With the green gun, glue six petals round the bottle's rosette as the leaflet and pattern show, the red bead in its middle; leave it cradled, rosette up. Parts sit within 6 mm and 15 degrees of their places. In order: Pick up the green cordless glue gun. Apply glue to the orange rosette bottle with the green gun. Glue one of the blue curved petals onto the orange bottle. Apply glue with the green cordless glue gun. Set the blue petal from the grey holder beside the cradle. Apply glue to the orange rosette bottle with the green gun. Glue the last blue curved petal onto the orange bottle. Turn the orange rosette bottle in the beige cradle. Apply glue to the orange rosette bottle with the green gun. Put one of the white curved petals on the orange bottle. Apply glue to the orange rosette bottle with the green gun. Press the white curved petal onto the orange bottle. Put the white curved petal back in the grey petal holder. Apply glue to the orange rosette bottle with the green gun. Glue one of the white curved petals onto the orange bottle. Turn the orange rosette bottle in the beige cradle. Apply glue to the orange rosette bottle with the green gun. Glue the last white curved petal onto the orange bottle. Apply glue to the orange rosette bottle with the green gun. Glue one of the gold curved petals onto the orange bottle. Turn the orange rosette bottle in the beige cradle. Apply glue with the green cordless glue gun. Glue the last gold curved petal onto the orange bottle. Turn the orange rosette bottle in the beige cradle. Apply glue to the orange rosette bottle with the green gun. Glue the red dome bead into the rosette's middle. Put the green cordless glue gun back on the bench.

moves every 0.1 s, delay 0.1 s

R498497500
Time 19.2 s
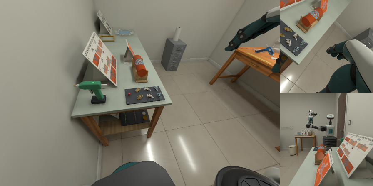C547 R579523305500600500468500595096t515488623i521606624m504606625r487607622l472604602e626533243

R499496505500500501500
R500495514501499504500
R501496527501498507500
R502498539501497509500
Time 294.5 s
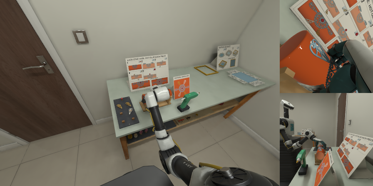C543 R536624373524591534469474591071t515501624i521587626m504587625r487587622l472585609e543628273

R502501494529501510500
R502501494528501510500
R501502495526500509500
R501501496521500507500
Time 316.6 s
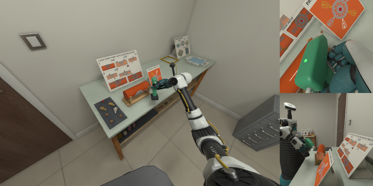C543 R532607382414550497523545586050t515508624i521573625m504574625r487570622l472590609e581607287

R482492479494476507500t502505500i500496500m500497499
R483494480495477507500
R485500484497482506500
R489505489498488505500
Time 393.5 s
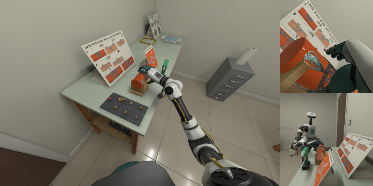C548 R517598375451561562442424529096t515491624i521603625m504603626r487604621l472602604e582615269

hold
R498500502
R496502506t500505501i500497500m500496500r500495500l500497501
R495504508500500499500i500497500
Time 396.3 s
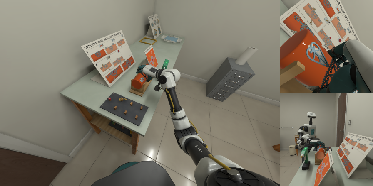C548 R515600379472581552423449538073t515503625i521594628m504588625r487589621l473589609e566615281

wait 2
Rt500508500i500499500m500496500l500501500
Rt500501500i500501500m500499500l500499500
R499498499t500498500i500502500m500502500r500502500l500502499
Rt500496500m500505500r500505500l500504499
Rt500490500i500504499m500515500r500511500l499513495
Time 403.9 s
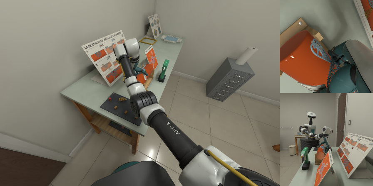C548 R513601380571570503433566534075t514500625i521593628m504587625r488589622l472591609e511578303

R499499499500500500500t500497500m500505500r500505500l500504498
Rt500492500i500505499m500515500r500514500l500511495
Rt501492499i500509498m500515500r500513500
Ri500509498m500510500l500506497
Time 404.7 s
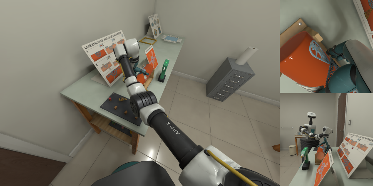C548 R513601380571570503433566533096t515490624i521600626m503603625r488603622l472602603e511578302

R485482498
R484481497500499500500
R487485497
R492491498
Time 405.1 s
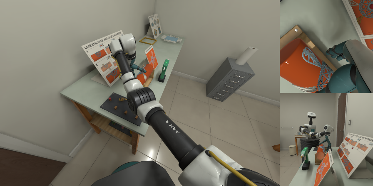C548 R508596379571570504433566533096t515490624i521601626m503603625r488603622l472602603e509573303

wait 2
R500498498
hold
R499497498t500507501i500498500m501494500r500494500l500496502
R499494500501502502500t500512501i500491500m501488500r500489500l501491504
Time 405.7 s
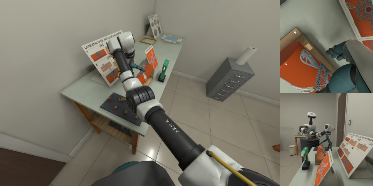C548 R506594379571570504433566533096t515491624i521601626m504603625r488603622l472602604e508571303

R500490503503505506500m500489500
R508484508507513514500t500503500i500494499m500495500l500495502
R519480513510521522500t500501499i500500499m500498500
R534477516513529531500i500502500
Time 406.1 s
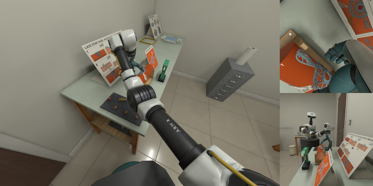C548 R507592381565576501430559541075t515502625i521592626m504592625r488593622l473594607e510570304

R545477516514533537500t500507500i500499500m500497500
R553477513514535540500t500503500m500499500
R556477510514535540500t500499500i500498500m500501500l501498501
R560478507514536542500
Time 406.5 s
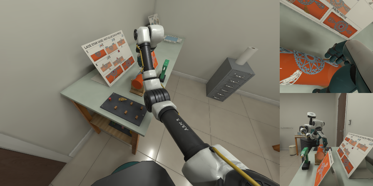C548 R521584387523597499438516577070t515505625i521591626m504590625r488593622l472593608e530580308

R560481504514534542500m500501500l501500500
R561486500513532542500l500501500
R560491498511530542500
R559500498506528543500
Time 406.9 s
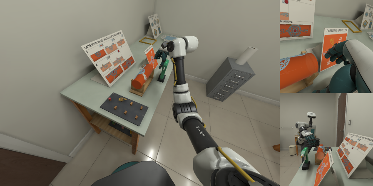C548 R543577390471594520484475595074t515502624i521591626m504591625r488593622l473592608e567593300

R554509499500525544500
R545522505495522546500
R535533511492520546500
R521540515493516539500
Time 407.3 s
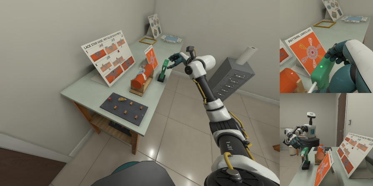C548 R562579391434564540533478592074t515502624i521591626m504591625r488593622l473593608e601591278

R509539514495511529500
R500528509498506516500
R497517505499503507500
R497506501
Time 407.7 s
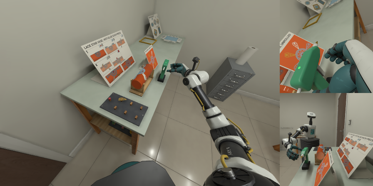C548 R567593397420535548552503585074t515502624i521591626m504591625r488593622l473593608e600597274

hold
hold
hold
R499498499500500500500
hold
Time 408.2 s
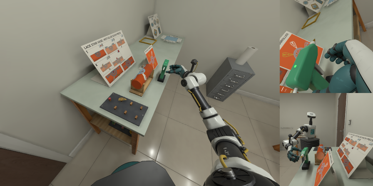C548 R567595398420534549553504585074t515502624i521591626m504591625r488593622l473593608e598599274

R498498500500501500500
R496499501
R492501503500502500500
R489502505500502500500
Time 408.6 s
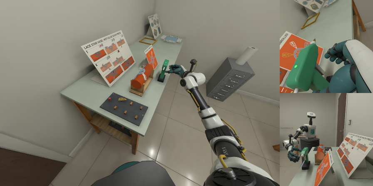C548 R566596399420534549554504584074t515502624i521591626m504591625r488593622l473593608e597600275

R488502506500502500500
R488502506501502500500
R487502506
R487503506
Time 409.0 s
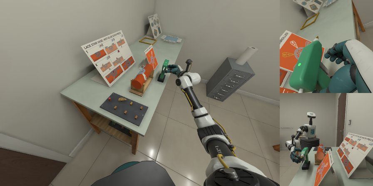C548 R562597402422534552556503583074t515502624i521591626m504591625r488593622l473593608e590604277

R489502505
R492502503
R496499501
hold
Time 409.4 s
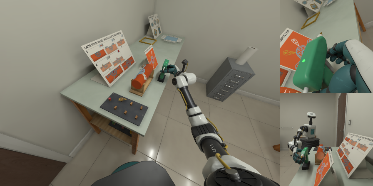C548 R558599404422534552556503583074t515502624i521591626m504591625r488593622l473593608e584606280

hold
Rt500506500i500497500m500495500r500495500l500493501
Rl500492501
Rm500495500r499495500l500493501
Rt499500500i500497500m500495500r499495500l500494500
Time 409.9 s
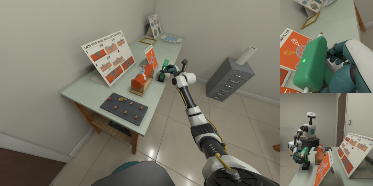C548 R558599404422534552556503583067t516506624i521589626m504588625r488589622l473586609e584606280

Ri500497500m500495500r500495500l500494500
Ri500497500m500495500r500495500
Ri500497500m500495500r500495500l500495500
Ri500497500m500495500r500495500l500495500
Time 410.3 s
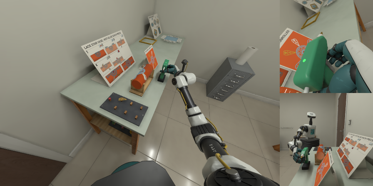C548 R558599404422534552556503583063t515506624i521585626m504582625r487583622l473579609e584606280

Ri501496500m500495500r500495500l500495500
Ri501496500m500495500r500495500l500495500
Ri500496500m500495500r500495500l500495500
Ri500495500m500495500r500495500l500495500
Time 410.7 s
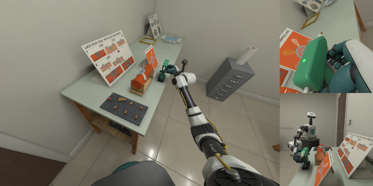C548 R558599404422534552556503583058t515505624i521581626m504576625r487577622l473573609e584606280

Ri500495500m500499500r500495500l500495500
Ri500494500r500495500l500495500
Ri500494499r500495500l500495500
Ri500493499r500500499l500495500
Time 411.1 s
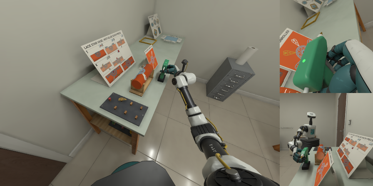C548 R558599404422534552556503583054t515505624i521575626m504574626r487572622l472567609e584606280

Rt500504500i500498499m500499499r500499500l500504500
Rt500508500i500499500m500498499
hold
Ri500498500
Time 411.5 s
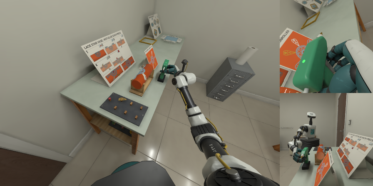C548 R558599404422534552556503583052t515505624i521573625m504573625r487570622l472568609e584606280

Rt500505500i500497500r500498499
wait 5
R500497499
hold
hold
R499495498
R499492498
R499485498
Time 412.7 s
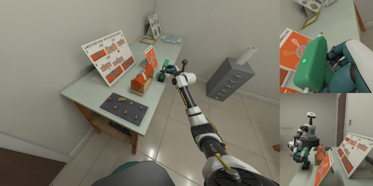C548 R558599404422534552556504583051t515507624i521572626m504573625r487570621l472569609e584606280

R499477497
R498467490500499500500
R496460482
R493454470500498500500
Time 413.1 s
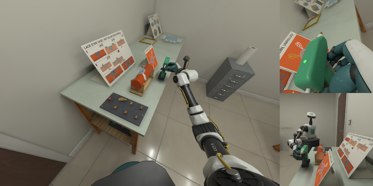C548 R558590402421534552556504583051t514507624i521572626m504573625r487570622l472569609e588603280

R491453462500498501500
R489453458t502505500r501499500
R488456459500498500500
R489464467500498499500
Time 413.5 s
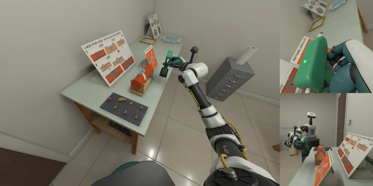C548 R555574390420533551555504584051t514507624i521572626m504573625r487570622l472569609e599597275

R492475478
R495486489
hold
R499497498
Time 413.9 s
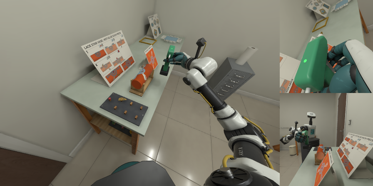C548 R551564380420534550554504584050t515507624i521572626m504573625r487571622l472569609e609587272

hold
hold
hold
B499499501
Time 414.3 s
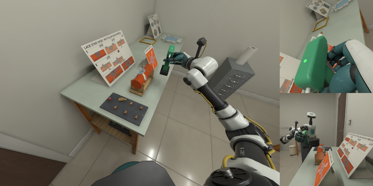C548 R551564380420534549553504584050t515507624i521572626m504573625r487571622l472569609e609586271

B497496505
B495492509
B491488514
B488483518
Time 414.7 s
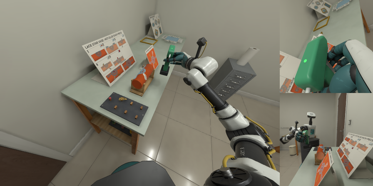C548 R551564380420534549553504584050t515507624i521572626m504573625r487571622l472569609e610586271

Rt503505500r500498499 B486479523
B483475527
B481471531
B479469534
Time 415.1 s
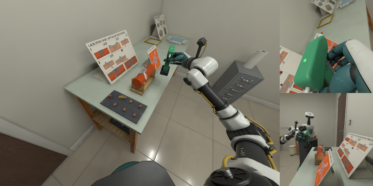C548 R552564380420534549553504584050t516507624i521572626m504573625r487570621l472569609e610585271

Rt501504500r501499500 B477466537
B475463540
B475461541
B474460543
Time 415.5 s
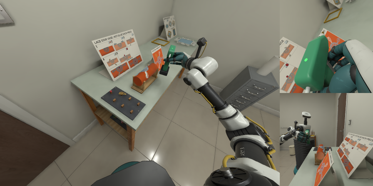C548 R551564380420534549553504584050t516507624i521572626m504573625r487570622l472569609e610586271

B473459545
B473459545
Rt500504500 B473459544
B473460543
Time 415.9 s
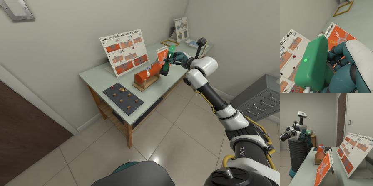C548 R551564380420534549553504584050t516507624i521572626m504573625r488570622l472569609e610586271

B474461542
B475463540
B477465538
B478467536
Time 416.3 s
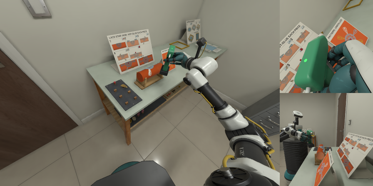C548 R551564380420534549553504584050t515507624i521572626m504573625r488571622l472569609e609586272

B480470533
B482472530
R499497499 B484476526
B487481521
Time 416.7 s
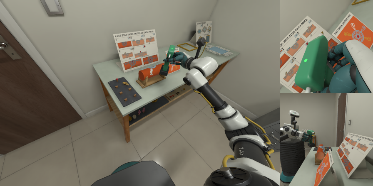C548 R551564380420534549553504584050t515507624i521572626m504573625r488571622l472569609e609586272

B489485517
B492489512
B495493507
hold
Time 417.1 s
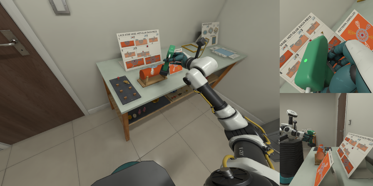C548 R551564380420534549553504584050t515507624i521572626m504573625r488571622l472569609e608587272

hold
hold
hold
hold
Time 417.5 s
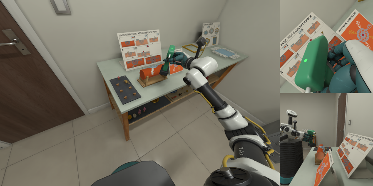C548 R551564380420534549553504584050t515507624i521572626m504573625r488571622l472569609e609586271

R500498498
R497501497498500501500
R494506496494500503500
R490514494489500506500
